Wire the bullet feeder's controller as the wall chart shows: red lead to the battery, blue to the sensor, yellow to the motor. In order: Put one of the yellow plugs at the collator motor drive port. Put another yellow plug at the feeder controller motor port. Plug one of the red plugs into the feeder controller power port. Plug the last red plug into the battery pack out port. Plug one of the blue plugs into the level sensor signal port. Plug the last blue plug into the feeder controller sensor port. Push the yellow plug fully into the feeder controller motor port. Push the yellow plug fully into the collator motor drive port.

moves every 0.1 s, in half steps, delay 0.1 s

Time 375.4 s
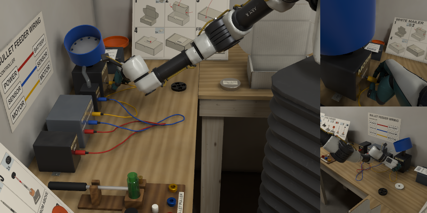C533 R448690597451585520509483598007t517529607i519558608m506543574r490541566l479539559e545626557

Rt500505499i500496498
Rt501513495i502490493m500500497r500500497l500500498
Rt502520491i504484489
Rt502521489i504482487m500500497r500500497l500500497
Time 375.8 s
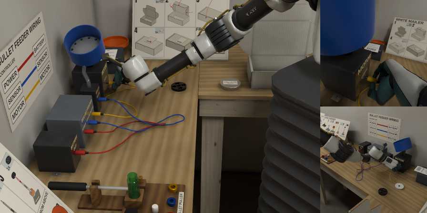C533 R448691597451585519509483598002t518532606i519555607m507543572r490541565l479539558e545626557

Ri504481488m500500497r500500497
R496496496m500500497l501501498
R490496493t502519489i504480487m500500497r500500497l501501498
R486496492m500500497r500500497l501501498
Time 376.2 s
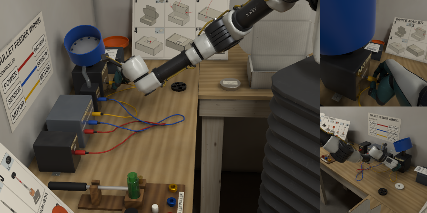C533 R448691597452585520509483598001t517534606i519556608m507544569r490541561l479540555e545626557

R482494493
R479494493t503519489m500500497r500501497l500500498
R476494493
R473494493m500501497l499500498
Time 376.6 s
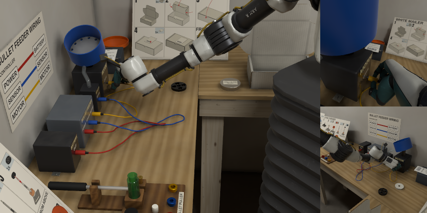C533 R447691597452585520510482598000t516535605i519556608m507544566r491541559l479541553e543627554

R472496492
R477496492r499501499l500501499
R479496490
R479494490
